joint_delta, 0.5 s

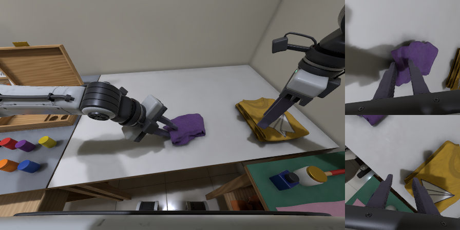R joints 122 66 -106 119 108 -96 7, 374 -295 882, 0 0 -100, 71 -71 0, 47. L joints 88 43 -93 131 69 -56 130, 386 6 799, 26 -51 -82, 50 -65 57, 28. Torso joints 207. Base. Head 0 50. Camera 147 0 1172, 64 0 -77, 0 -100 0

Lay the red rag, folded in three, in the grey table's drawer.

L602470536464713341441500 B500500500
